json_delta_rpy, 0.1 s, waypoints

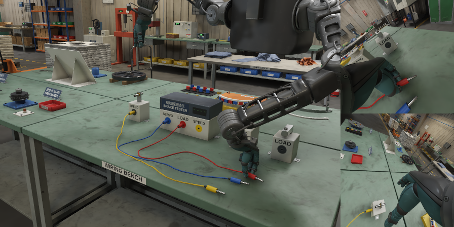R 363 -460 391, 8 3 -100, -42 -91 -6, 96, tips 15 -12 123, 21 106 124, 4 106 125, -13 107 122. L 396 240 21, 2 5 -100, 99 11 2, 8, tips 15 -35 124, 24 -59 126, 6 -56 125, -10 -41 59. Base. Camera 1196 766 536, -61 -72 -32, -77 64 1

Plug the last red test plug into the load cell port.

{"right": {"position": {"x": -0.1, "y": 0.3, "z": 0.2}}, "left": {"position": {"x": -7.8, "y": 3.5, "z": 28.6}, "rotation": {"roll": -4.5, "pitch": -6.3, "yaw": 23.5}, "grip": 0.00, "thumb": {"thumb_x": 2.2, "thumb_y": -21.1, "thumb_z": -7.9}, "index": {"index_x": -2.2, "index_y": 11.2, "index_z": -4.3}, "middle": {"middle_x": -0.2, "middle_y": 9.2, "middle_z": -4.9}, "ring": {"ring_x": 0.0, "ring_y": -1.6, "ring_z": -2.9}}, "base": {"forward": -0.4, "left": -0.1, "turn_left": 0.0}}
